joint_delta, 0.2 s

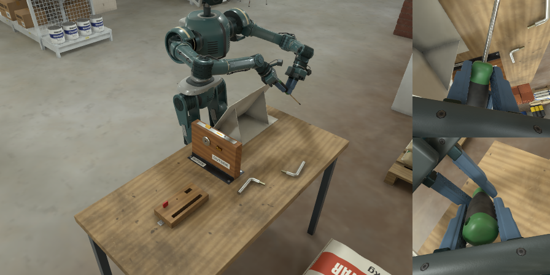R joints 94 26 -99 107 -120 46 54, 500 57 301, 46 54 -70, 70 -71 -8, 33. L joints 68 35 -61 87 -85 79 106, 519 81 277, 0 -57 -82, 87 -40 28, 26. Torso joints 497. Base. Camera 1282 -1297 1131, -56 57 -60, 72 70 0

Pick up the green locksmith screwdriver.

R499500501500496503506467 L500500500500500500500474 B500500500
